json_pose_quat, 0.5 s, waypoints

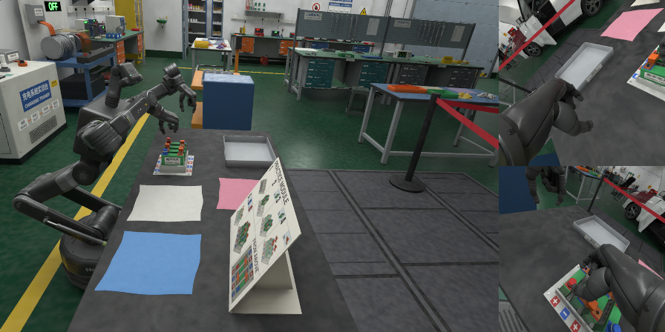R 408 -81 954, -8 27 -96, 86 50 7, 23, tips 15 20 124, 15 74 125, 6 43 73, -10 41 64, -22 40 56. L 458 153 996, 0 -9 -100, -97 26 -2, 30, tips 15 -16 125, 15 -78 125, 6 -44 74, -10 -40 66, -22 -39 60. Base. Camera 762 -1560 1513, 3 90 -44, 100 0 8
{"right": {"position": [0.408, -0.081, 0.954], "rotation": [0.103, -0.490, -0.860, -0.097], "gripper": 0.023, "thumb": [0.015, 0.020, 0.124], "index": [0.015, 0.074, 0.125], "middle": [0.006, 0.043, 0.073], "ring": [-0.010, 0.041, 0.064], "little": [-0.022, 0.040, 0.056]}, "left": {"position": [0.458, 0.153, 0.996], "rotation": [0.030, 0.608, -0.793, 0.035], "gripper": 0.030, "thumb": [0.015, -0.016, 0.125], "index": [0.015, -0.078, 0.125], "middle": [0.006, -0.044, 0.074], "ring": [-0.010, -0.040, 0.066], "little": [-0.022, -0.039, 0.060]}, "base": [0.000, 0.000, 0.000]}

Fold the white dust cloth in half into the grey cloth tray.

{"right": {"position": [0.455, -0.089, 0.978], "rotation": [0.075, -0.617, -0.779, -0.081], "gripper": 0.030, "thumb": [0.015, 0.016, 0.124], "index": [0.015, 0.077, 0.125], "middle": [0.006, 0.043, 0.074], "ring": [-0.010, 0.041, 0.066], "little": [-0.021, 0.040, 0.058]}, "left": {"position": [0.480, 0.124, 0.991], "rotation": [0.042, 0.667, -0.742, 0.057], "thumb": [0.015, -0.015, 0.125], "index": [0.014, -0.077, 0.125], "middle": [0.006, -0.044, 0.075], "little": [-0.021, -0.040, 0.059]}}
